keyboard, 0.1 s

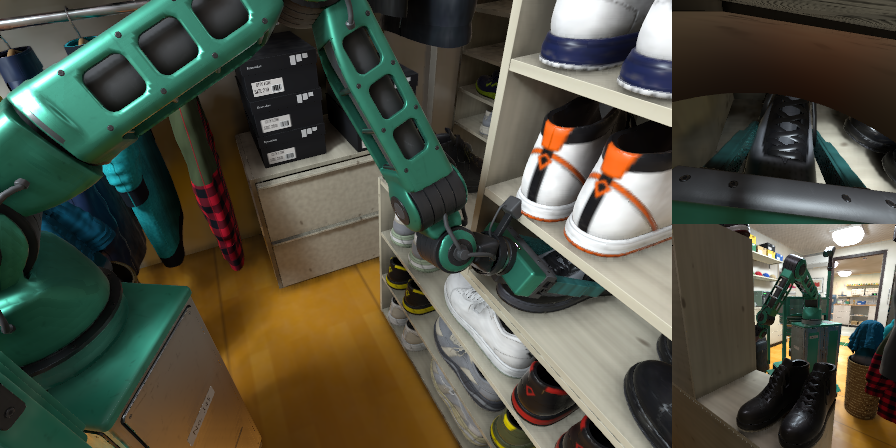R 378 495 446, 90 42 14, 16 0 -99, 84. Camera 1166, -6 62 78, 100 9 0

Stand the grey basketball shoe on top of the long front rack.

> a2 r3 x9
